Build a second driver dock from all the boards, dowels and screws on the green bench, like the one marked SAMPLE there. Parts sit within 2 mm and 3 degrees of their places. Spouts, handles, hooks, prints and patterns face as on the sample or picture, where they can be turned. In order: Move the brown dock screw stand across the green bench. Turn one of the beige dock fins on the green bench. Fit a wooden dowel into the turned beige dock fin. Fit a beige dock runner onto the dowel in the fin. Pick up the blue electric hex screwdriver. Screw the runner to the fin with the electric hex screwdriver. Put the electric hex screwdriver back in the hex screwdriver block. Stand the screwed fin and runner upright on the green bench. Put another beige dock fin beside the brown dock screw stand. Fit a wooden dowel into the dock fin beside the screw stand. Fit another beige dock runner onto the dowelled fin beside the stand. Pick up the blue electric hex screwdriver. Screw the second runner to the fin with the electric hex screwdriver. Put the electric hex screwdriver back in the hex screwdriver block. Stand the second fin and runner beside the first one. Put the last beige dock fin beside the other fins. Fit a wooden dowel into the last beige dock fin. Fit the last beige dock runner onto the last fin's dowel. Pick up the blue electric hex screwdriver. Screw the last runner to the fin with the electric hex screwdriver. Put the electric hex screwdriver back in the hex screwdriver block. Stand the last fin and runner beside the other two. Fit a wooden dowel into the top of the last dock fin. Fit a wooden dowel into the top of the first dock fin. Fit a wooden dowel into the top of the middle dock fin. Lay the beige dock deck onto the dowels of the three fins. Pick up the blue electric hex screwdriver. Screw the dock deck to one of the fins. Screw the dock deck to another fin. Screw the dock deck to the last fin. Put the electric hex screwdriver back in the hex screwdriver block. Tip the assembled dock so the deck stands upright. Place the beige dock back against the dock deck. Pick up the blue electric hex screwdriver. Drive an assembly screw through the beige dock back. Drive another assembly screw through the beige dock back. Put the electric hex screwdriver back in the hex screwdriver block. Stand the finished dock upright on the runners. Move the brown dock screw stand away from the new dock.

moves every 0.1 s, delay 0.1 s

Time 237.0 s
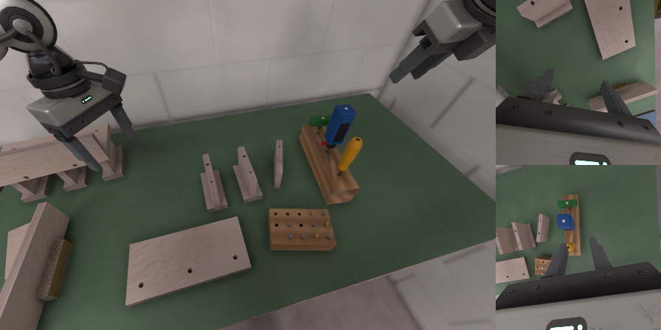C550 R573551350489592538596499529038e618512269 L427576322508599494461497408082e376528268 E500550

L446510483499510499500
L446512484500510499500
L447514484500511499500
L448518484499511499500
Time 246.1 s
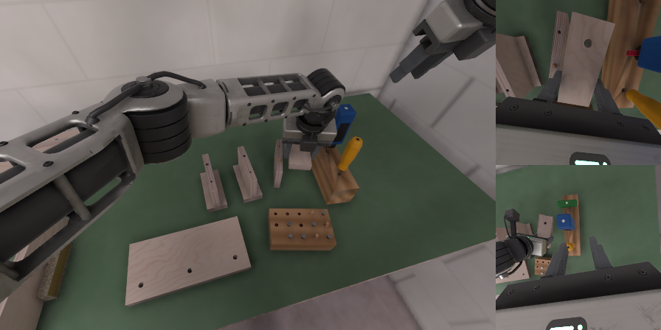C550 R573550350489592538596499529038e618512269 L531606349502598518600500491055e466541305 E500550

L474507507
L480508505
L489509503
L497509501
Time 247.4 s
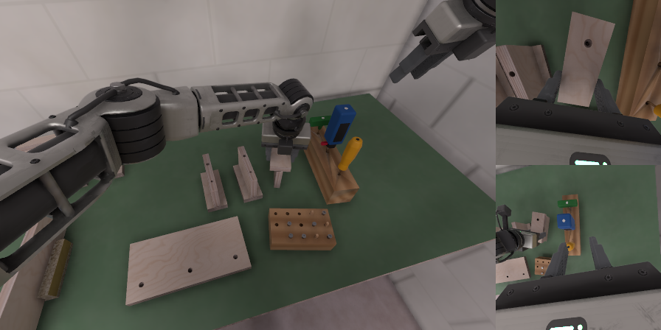C550 R573550350489592539596499529038e618512269 L521612352502598518600500491055e459544307 E500550

L500515500
L500516500
hold
hold
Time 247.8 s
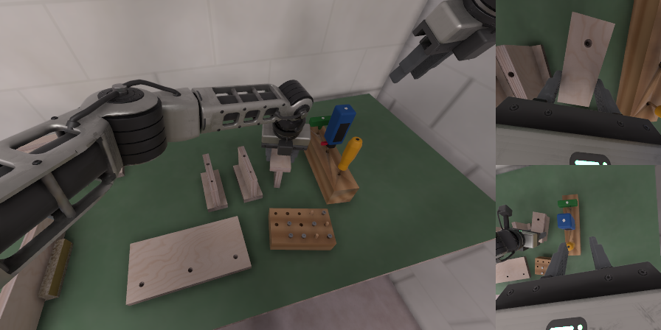C550 R573550350489592539596499529038e618512270 L521613353502598518600500491055e460545307 E500550

L500513500
L500510500
L500507500
L500504500
L500503500
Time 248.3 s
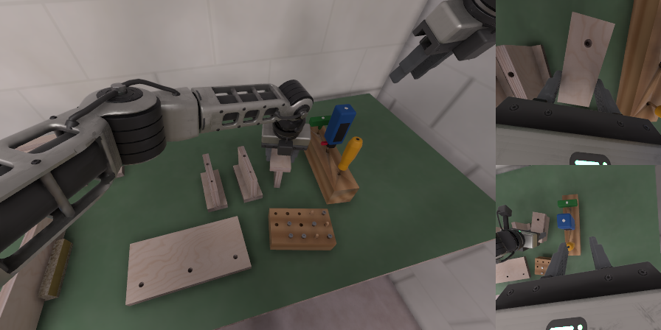C550 R573550350489592538596499529038e618512269 L521612352502598518600500491055e459544307 E500550

hold
hold
L500500500500500500500
hold
hold
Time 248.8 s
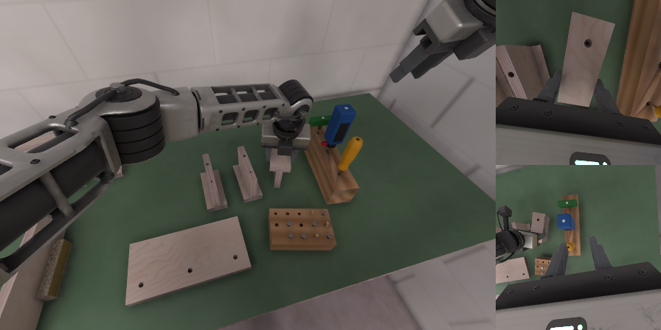C550 R573550350489592538596499529038e618512269 L521612352502598518600500491055e459544307 E500550

hold
R498504502498500500526 L500500500500500500521
R494509505496501499500
R489518510492503498500
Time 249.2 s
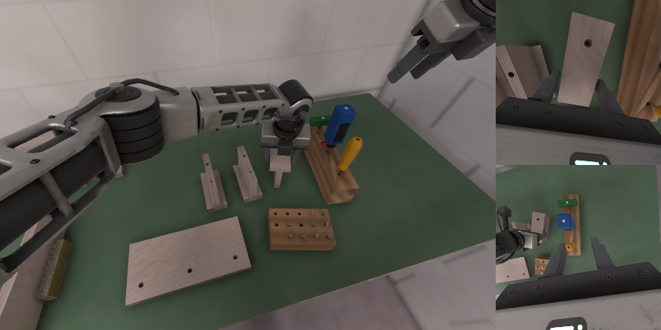C550 R572552351490593536596499528064e617512271 L521612352502598518600500490076e459544307 E500550

R485526514488505497500
R481532517485506497500 L500498500
R478535519483507497500 L500495499
R479533518484507497500 L499490496501500500500
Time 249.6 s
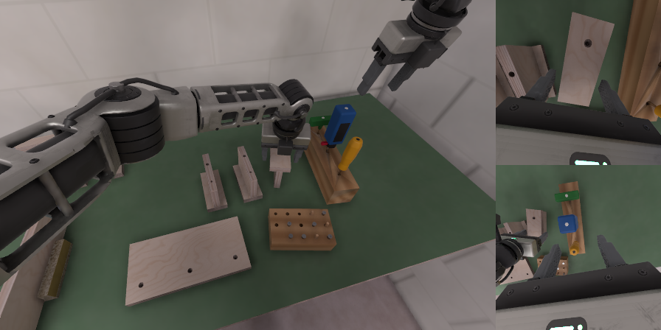C550 R565565358496599516598501520064e604511287 L521611352502598518600500491076e458544307 E500550

R482529515486505497500 L499487493504500500500
R487520510490504498500 L499489488509500499500
R492512506494503499500 L498495481513499499500
R497505503 L498504478516499499500
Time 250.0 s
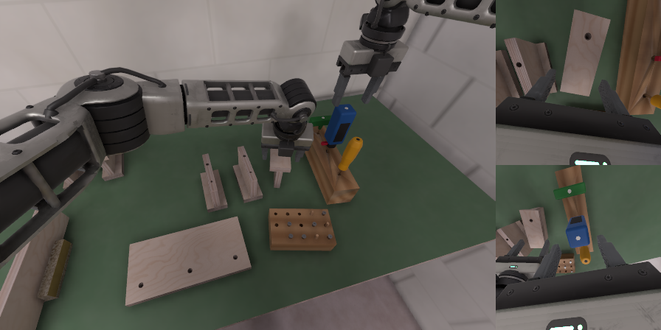C550 R559574362500600500599500514064e591515298 L520607347502595530600500491076e452541309 E500550

L498512478518500498500
L499517481517501498500
L499517486515500498500
L500513492510500499500
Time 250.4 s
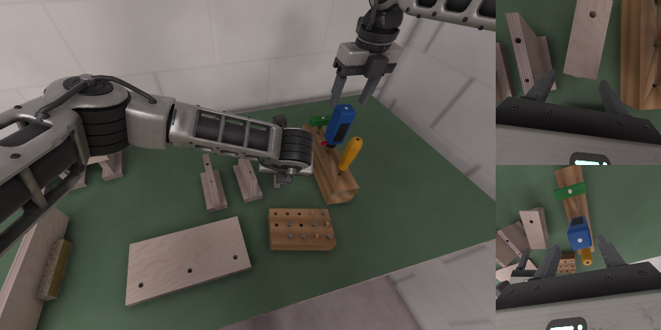C550 R559574362500600500599500514064e591515298 L520613339505585552600500491076e449543309 E500550

L500509496506500499500
L500504499503500500500
hold
hold
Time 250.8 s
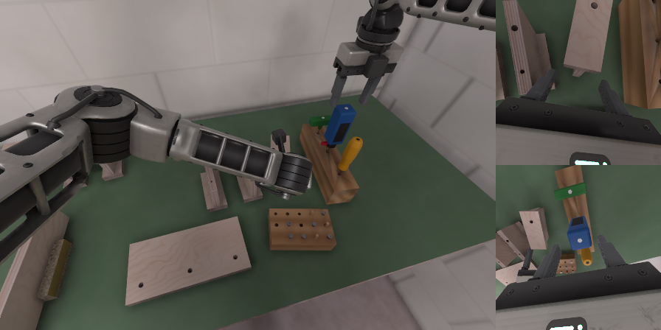C550 R559574363500600500599500514064e591515298 L520615338506582557600500491076e449545308 E500550

R501504501 L500502502500500500466
R501509501 L500505504
R501519501 L500510506
R501529501500499501500 L501512508
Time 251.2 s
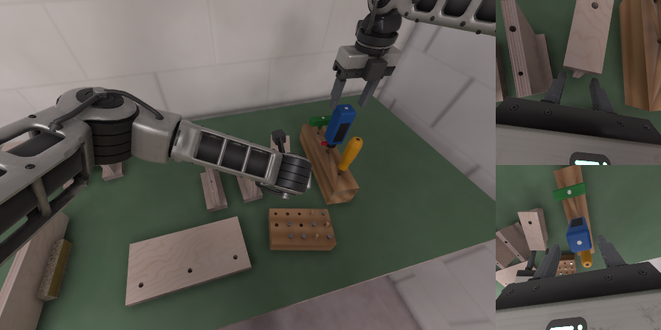C550 R559578363500600500599500514064e591517298 L520617340505582557600500491042e450546308 E500550

R501537500 L501514510
R501539500 L501515511
R500534500 L501515510
R499526500500500500500 L501513509500501500500
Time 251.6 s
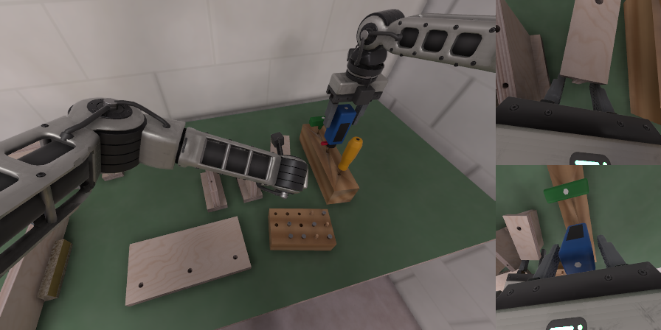C550 R559593363499600500599501514064e591524299 L520624344505582557600500491042e451550307 E500550

R499516500 L500509507
R500509500 L500506504
L500503502
hold
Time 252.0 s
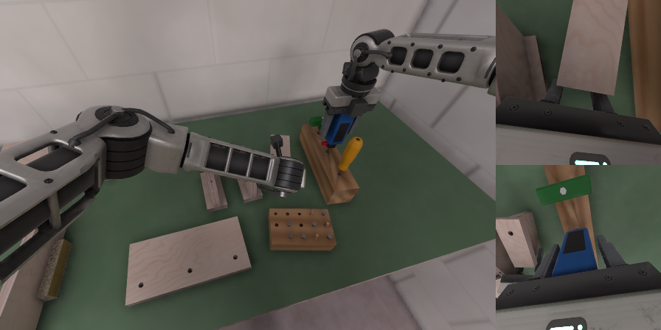C550 R559598363499600500599501514064e590527300 L520627346506582557599500490042e452552306 E500550

hold
R500499500500500500460 L500500500500500500460
R500500500500500500460 L500500500500500500460
R500500500500500500460 L500500500500500500463
R500500500500500500490
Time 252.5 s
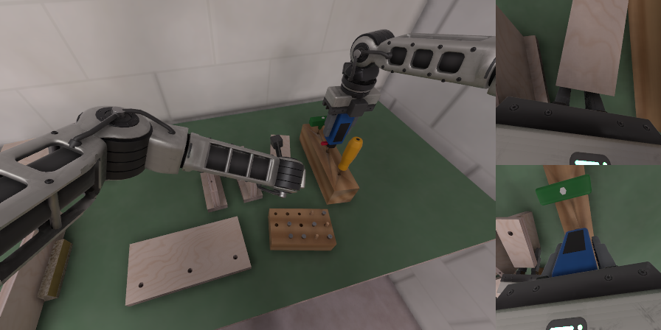C550 R559598363499600500599501514041e590527300 L520627346506582557599500490017e452552306 E500550

R500500500500500500490
R500500500500500500490
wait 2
R500499500
R500491500
R500480500e500487500
R500467501
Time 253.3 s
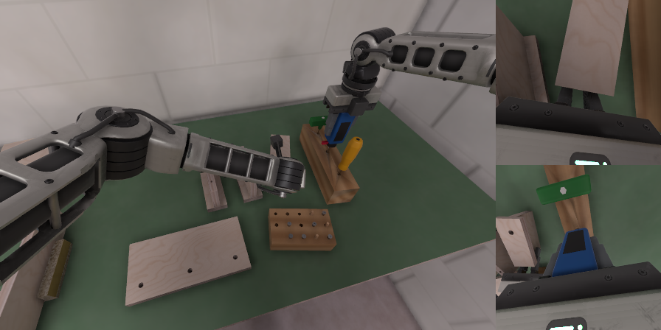C550 R559595363499600499599501514042e591524299 L520627346506582557600500490017e452552306 E500550

R499459500
R499453499500499500500
R499450498500497500500
R499448494500495500500
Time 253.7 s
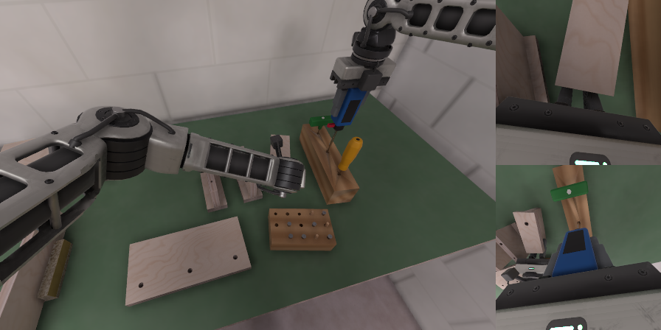C550 R559576362499600500599501516042e591516298 L520627346506582557599500490017e452552306 E500550

R498446489500493500500
R496447481500491500500
R493451473500491500500
R491459463500491499500
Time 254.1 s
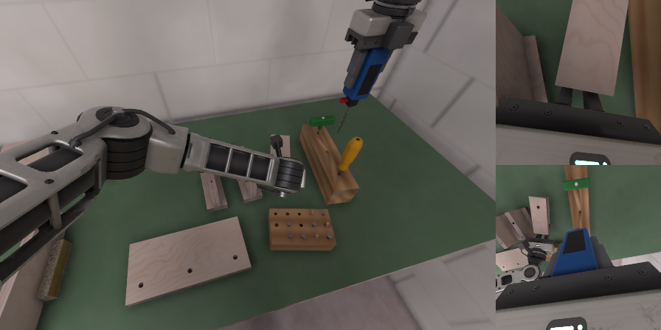C550 R557554355499600500596501528042e595507293 L520627346506582557599500490017e452552306 E500550

R490469455500491500500e518483479
R489483450500491500500e521489477
R488497447499491500500e521497479
R488512448499491500500e520504482
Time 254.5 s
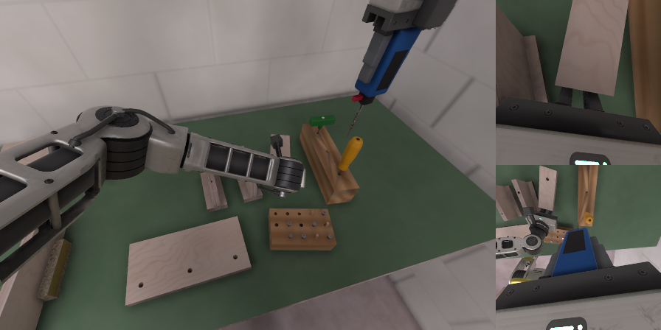C550 R553546335500600500591500541042e603502284 L520627346506582557599500490017e452552306 E500550

R488525452499491500500e518509485
R490537460499491500500e515514490
R492545468499491500500e512516494
R494551476499491500500
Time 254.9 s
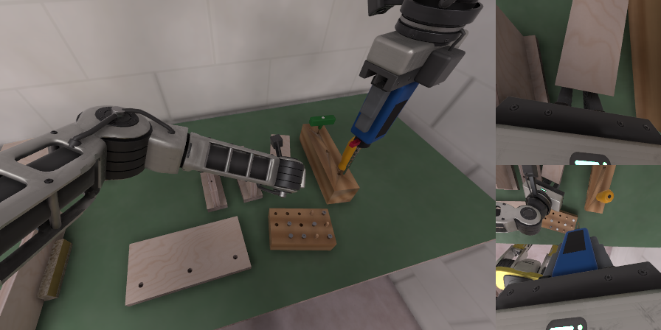C550 R549560317500600500585500553042e610507279 L520627346506582557599500490017e452551306 E500550

R496553483500492500500
R497547490500493500500
R499536495500495501500
R499522498500497501500
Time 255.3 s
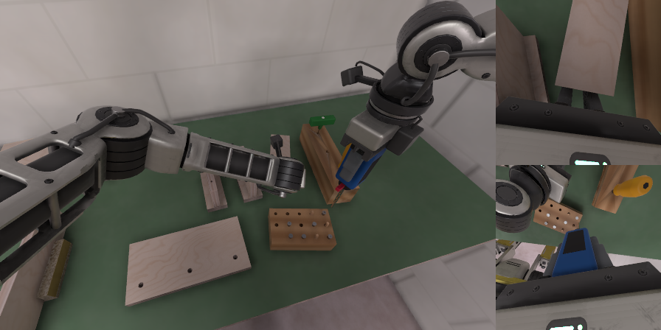C550 R547580312500600500579500561042e611515280 L520627346506582557599500490017e452551306 E500550

R500510499500499500500
R500502500
hold
hold
R498500502
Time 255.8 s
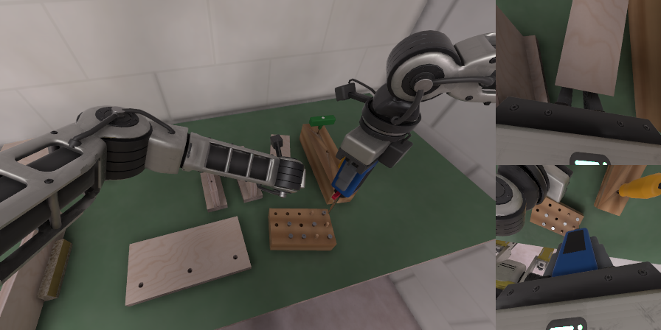C550 R547583312500600500579500562042e611516281 L520627346506582557599500490017e452551306 E500550

R496501504
R496503504
R498505503
R499506501
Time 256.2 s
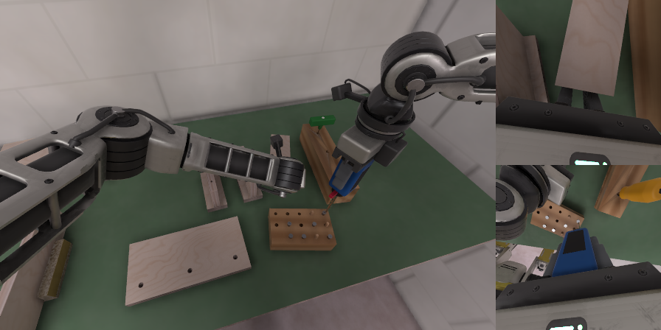C550 R546584314500600500579500562042e610517283 L520627346506582557599500490017e452551306 E500550

R499506500
R500505500
R501507500
R501507500
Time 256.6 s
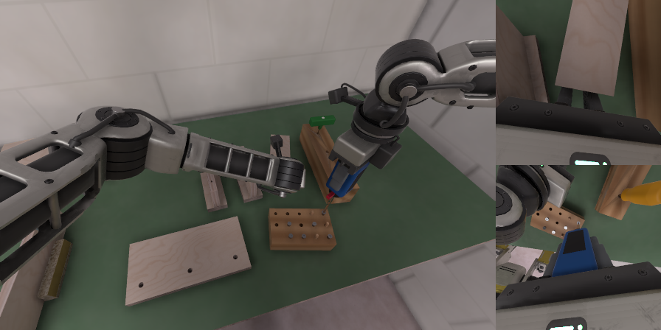C550 R546586314500600500579500562042e610518283 L520627346506582557599500490017e452552306 E500550

hold
R501505499
hold
hold
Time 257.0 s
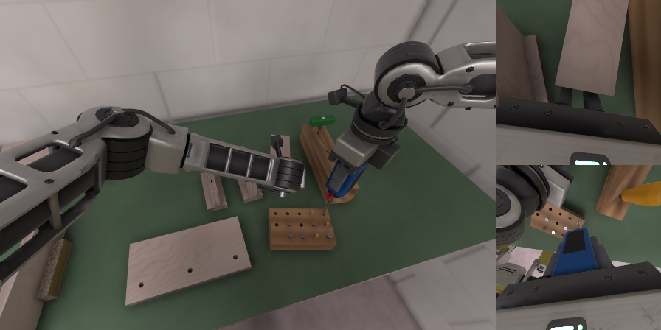C550 R546587314500600500579500562042e610518283 L520627346506582557599500490017e452552306 E500550

hold
R501501499e499497500
R501495499
R500483500
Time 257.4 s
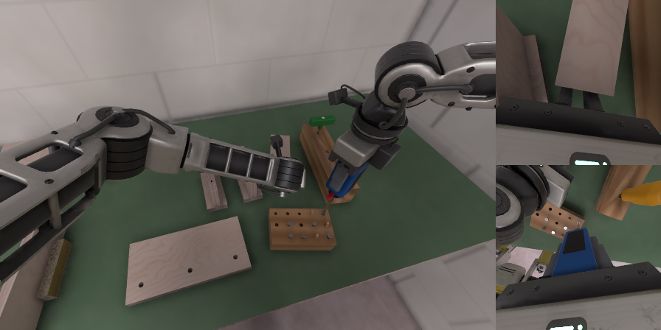C550 R546586314500600500579500562042e610517283 L520627346506582557599500490017e452551306 E500550

R500470500
R500464500
R500464500
R499467501500502500500
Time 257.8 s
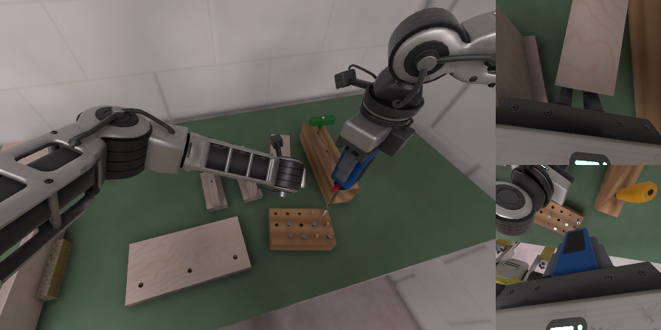C550 R546575314500600500579500562042e610512281 L520627346506582557599500490017e452551306 E500550

R498469503500504500500
R496462508500507500500e492481501
R493453515500509500500e487476504
R489451524500510500500e480476510
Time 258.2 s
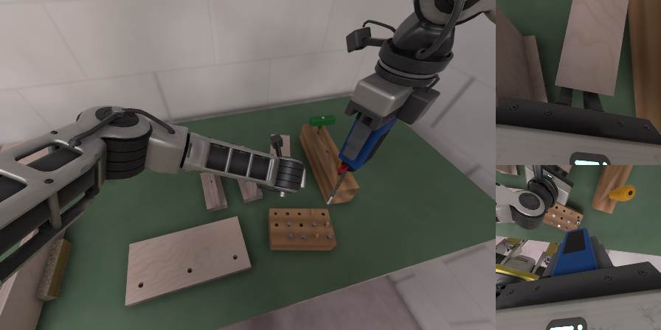C550 R545559316500600500583500555042e607504281 L520627346506582557599500490017e452551306 E500550

R485456532500510500500
R481465540500510500500
R479474545501510500500
R477485549501510500500
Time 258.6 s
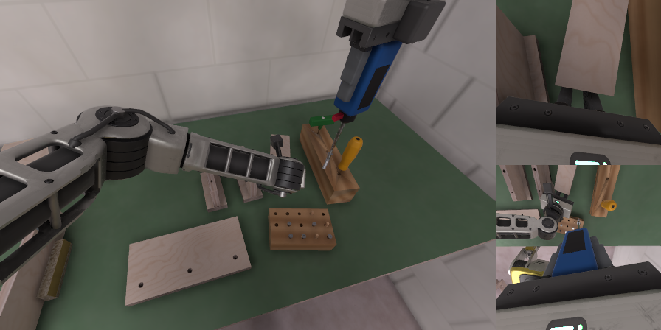C550 R538542331500600499590500543042e593497290 L520627346506582557599500490017e452551306 E500550

R477494551501511500500
R477506551501511500500
R479517548501510500500
R482529541501510500500
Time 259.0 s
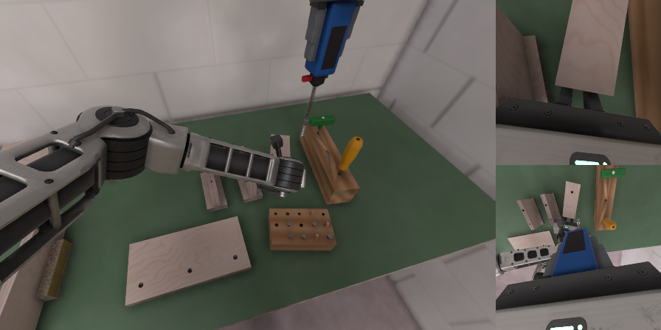C550 R528542352500600499596500528042e574499300 L520627346506582557599500490017e452551306 E500550

R486538534501510500500
R492538522501508499500
R496532512501506499500
R499520504
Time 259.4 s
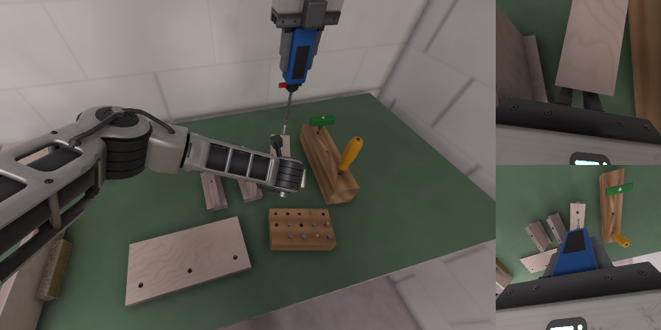C550 R523556364500600500599500516042e565507305 L520627346506582557599500490017e452551306 E500550

R501509501
R501502500
hold
hold
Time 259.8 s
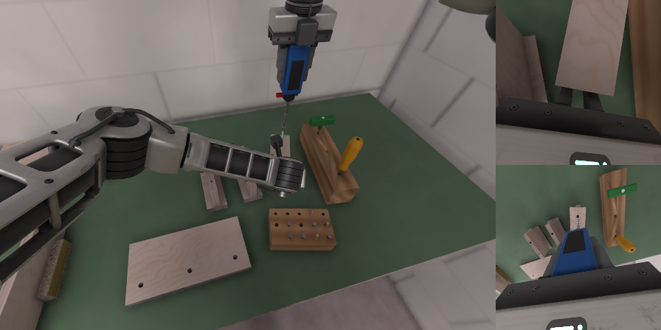C550 R523560365500600500599500514042e565509306 L520627346506582557599500490017e452551306 E500550

hold
R499500502
R499502504
R499504504
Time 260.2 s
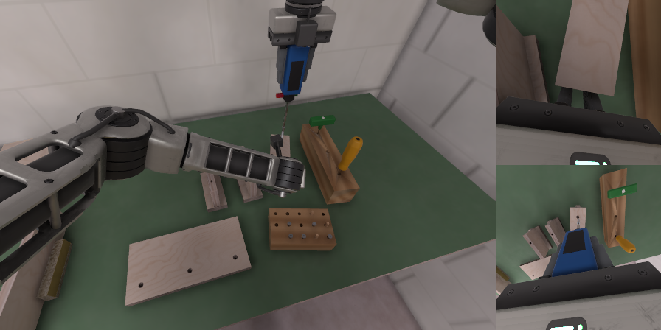C550 R523561365500600500599500514042e564509306 L520627346506582557599500490017e452551306 E500550

R499505503
R499506501
R499506500
R500506500
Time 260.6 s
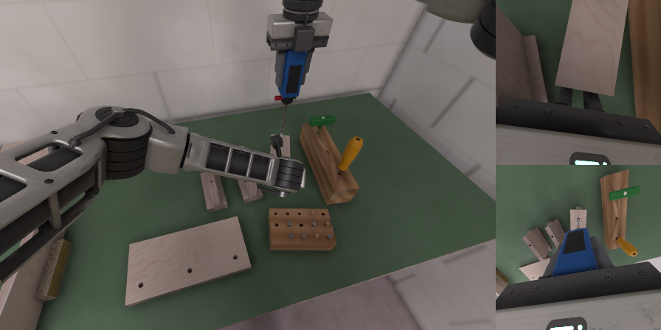C550 R522564366500600500599499514042e563511307 L520627346506582557599500490017e452551306 E500550

R500506500
R500507500
R500508500
R500508500
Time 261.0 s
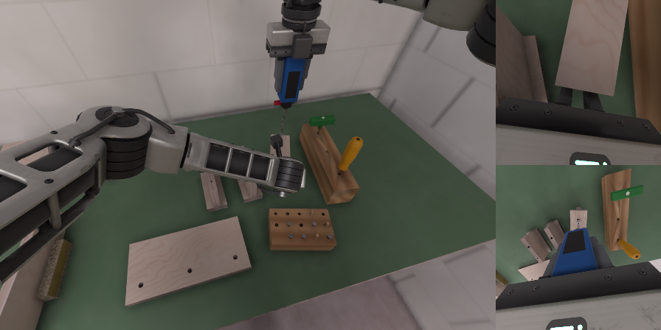C550 R522568366500600500599500514042e563512307 L520627346506582557599500490017e452551306 E500550

R500507499
R500506499
R501508499
R501508500499500500500
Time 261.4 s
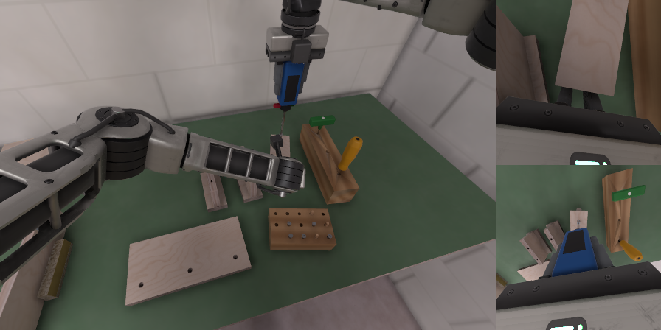C550 R522569366500600501599500514042e564513307 L520627346506582557599500490017e452552306 E500550

hold
hold
hold
hold
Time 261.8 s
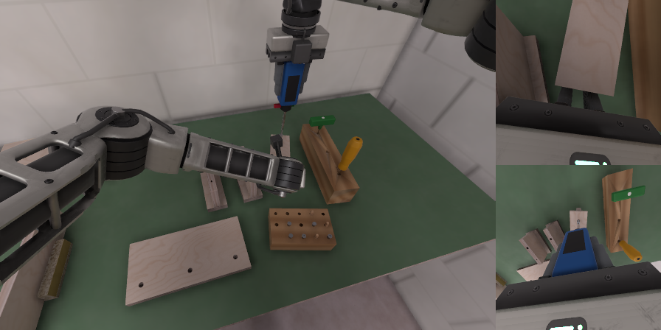C550 R522569366500600501599500515042e564513307 L520627346506582557599500490017e452552306 E500550

R500508500
R500512500
R500517500
R500522500
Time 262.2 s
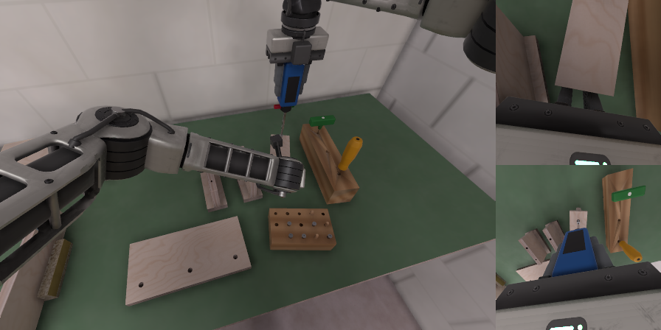C550 R523570367500600501599500515042e564514308 L520627346506582557599500490017e452552306 E500550

R500525500
hold
hold
R500524501
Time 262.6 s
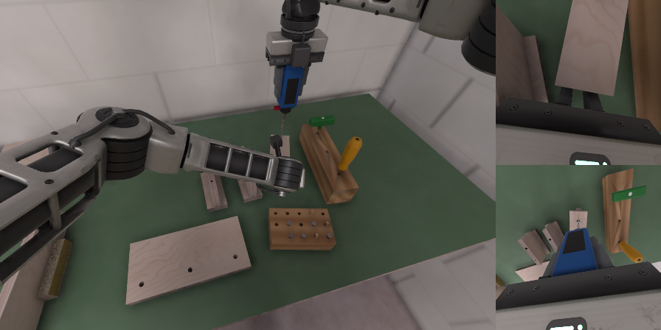C550 R522570367501600501599499515042e564514308 L520627347506582557599500489017e452552307 E500550

hold
R500524501
hold
hold
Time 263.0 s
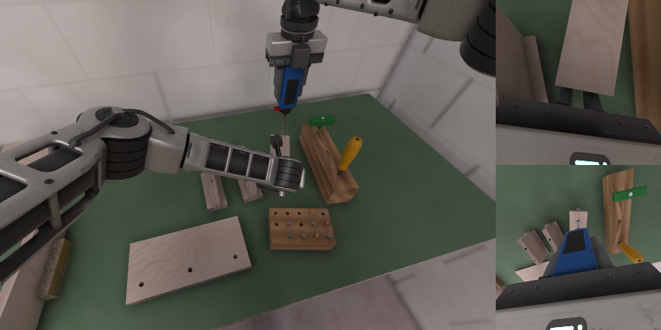C550 R522571367501600501599499516042e564514308 L520627347506582557599500489017e452552307 E500550

R500523500
R500523500
R500523501
R500523501
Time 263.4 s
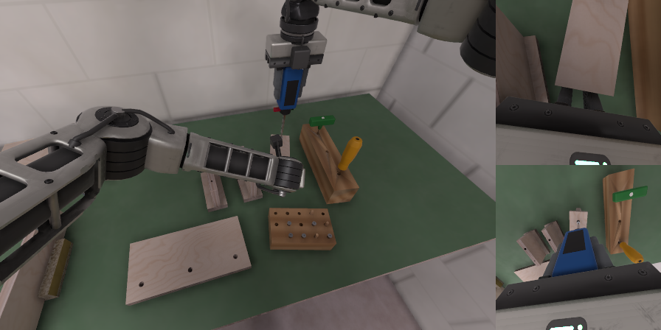C550 R522571367501600501599499516042e564515308 L520627347506582557599500489017e452552307 E500550

R500523501
R500523500
R500523500
R500524501
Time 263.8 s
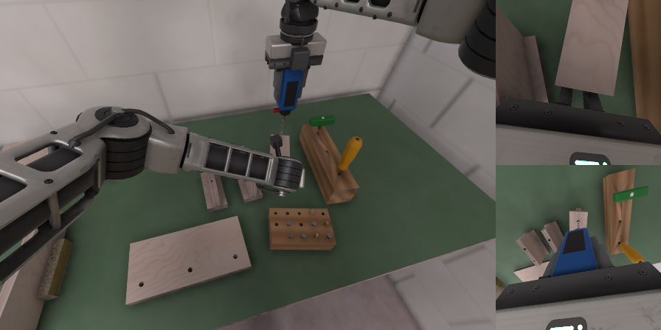C550 R522572367501600501599499516042e564515308 L520627347506582557599500489017e452552307 E500550

hold
hold
R500524500
hold
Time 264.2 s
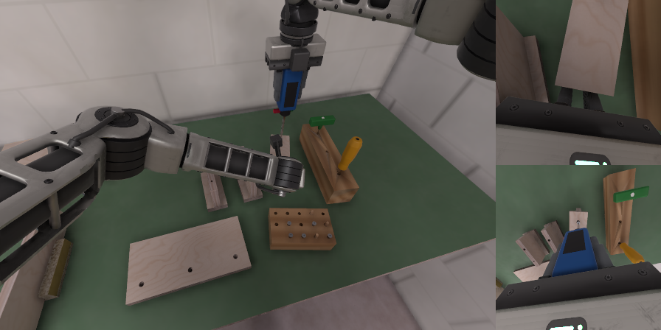C550 R522573367501600501599499516042e564515308 L520627347506582557599500489017e452552307 E500550

R500524501
hold
R500524501
R500524500
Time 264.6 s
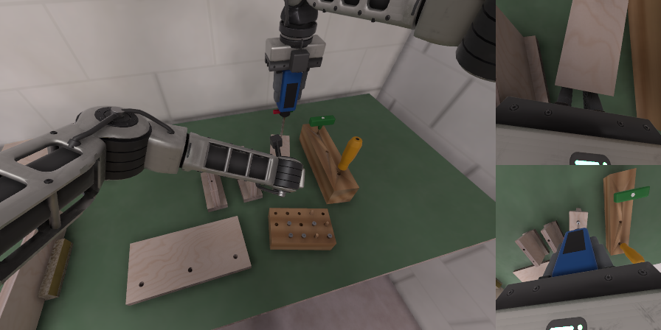C550 R522573367501600501599499517042e564515308 L520627347506582557599500489017e452552307 E500550

hold
R501524501
R501524501
hold
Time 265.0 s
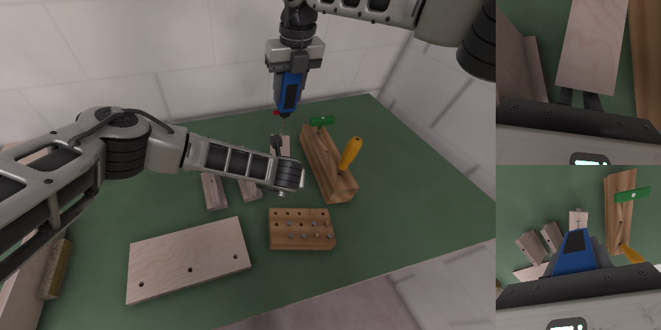C550 R522574367501600501599499517042e564516308 L520627347506582557599500489017e452552307 E500550

R500524500
R500524500
R500524501
R501524501
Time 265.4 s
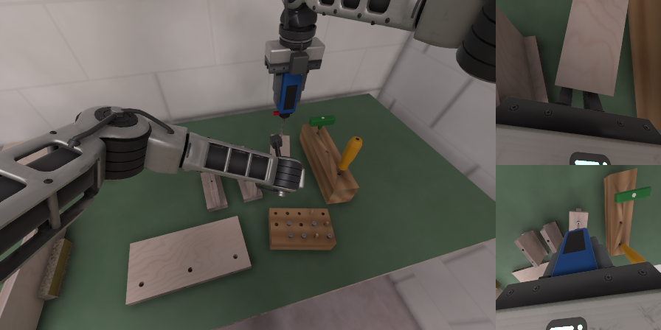C550 R522574367501600501599499517042e564516308 L520627347506582557599500489017e452552307 E500550

R501524501
R500524500
R500524500
R500525501
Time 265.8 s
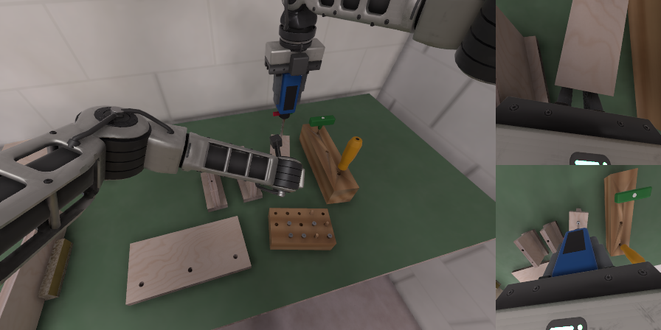C550 R522575367501600501598499517042e564516308 L520627347507582557599500489017e452552307 E500550

R501524501
R501524501
hold
R500524501
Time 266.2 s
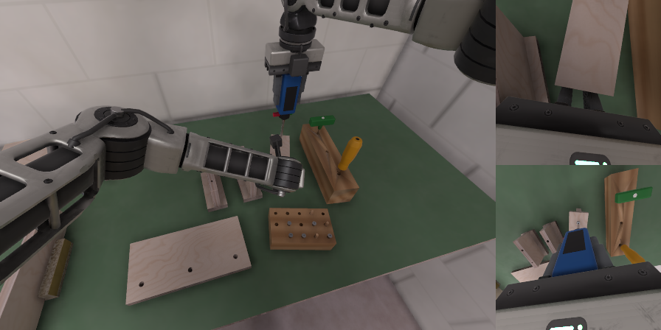C550 R522575367501600501598499518042e564516308 L520627347507582557599500489017e452552307 E500550

R500524500
R500524500 L502500500
R501524501
R501524501
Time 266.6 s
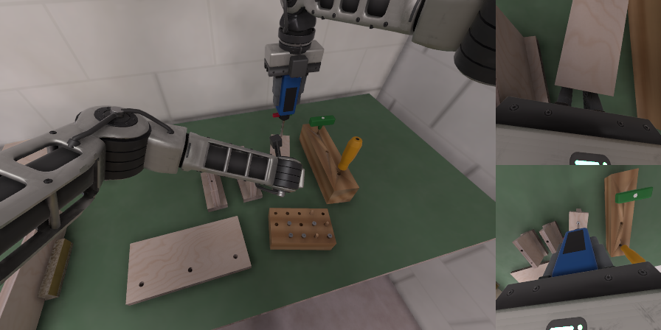C550 R522576367501600501598499518042e564517309 L520627347507582557599500489017e452552307 E500550

R501524501
hold
R501524501
R501525501
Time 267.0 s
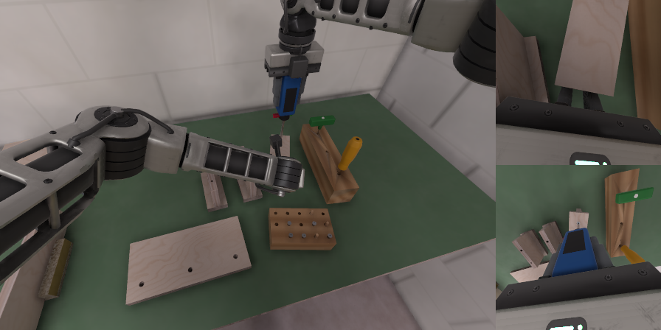C550 R522576367501600501598499518042e564517309 L520627347507582557599500488017e452552307 E500550

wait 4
R500524501
R500521501
R501517501
R501512500
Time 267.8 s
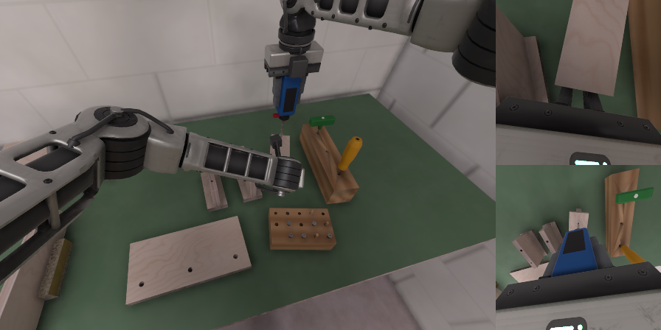C550 R522576367501600501598499518042e564517308 L520627347507582557599500488017e452551307 E500550

R501507500499503501500
R500503500499501501500
R500501500499498501500
R500500500499496501500
